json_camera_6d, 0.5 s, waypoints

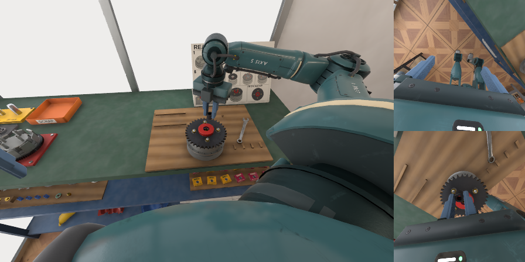R 47 -64 523, 0 68 73, 88 35 -33, 20. L -353 94 225, 0 69 73, 79 -45 42, 110. Base. Head -38 47. Camera 489, 0 -69 -73
{"right": {"position": [0.047, -0.064, 0.523], "rotation": [0.478, -0.645, 0.596, 0.879, 0.349, -0.326], "gripper": 0.020}, "left": {"position": [-0.353, 0.094, 0.225], "rotation": [-0.616, -0.572, 0.541, 0.788, -0.448, 0.423], "gripper": 0.110}, "base": [0.000, 0.000, 0.000], "head": [-0.662, 0.814]}

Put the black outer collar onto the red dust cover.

{"right": {"position": [0.034, -0.028, 0.508], "rotation": [0.478, -0.639, 0.602, 0.878, 0.347, -0.329], "gripper": 0.000}, "left": {"position": [-0.353, 0.094, 0.225], "rotation": [-0.616, -0.572, 0.541, 0.788, -0.448, 0.423], "gripper": 0.110}, "base": [0.000, 0.000, 0.000], "head": [-0.659, 0.813]}
